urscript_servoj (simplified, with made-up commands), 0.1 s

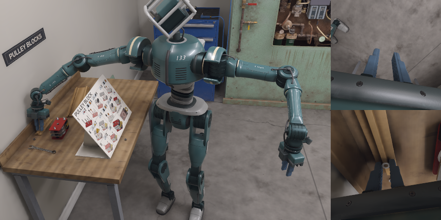R joints 72 68 -112 36 -51 52 -60, 422 -696 28, 22 -2 -97, -27 96 -8, 15. L joints 94 96 -112 84 -89 72 -66, 309 622 101, 0 0 -100, 80 60 0, 26. Torso joints 493. Base. Camera 1339 565 1042, -75 -37 -56, -42 91 -4
right: servoj([1.2568, 1.1901, -1.9614, 0.6244, -0.8913, 0.9085, -1.0427])
right: rq_move(220)
left: servoj([1.6415, 1.6830, -1.9514, 1.4634, -1.5457, 1.2598, -1.1477])
left: rq_move(194)
set_torso([0.493])
set_base([0.000, 0.000, 0.0000])

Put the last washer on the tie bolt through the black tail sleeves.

right: servoj([1.3042, 1.2186, -1.9731, 0.6698, -0.9330, 0.9189, -1.0122])
right: rq_move(227)
left: servoj([1.6414, 1.6838, -1.9517, 1.4632, -1.5453, 1.2591, -1.1487])
set_base([0.000, 0.000, -0.0002])
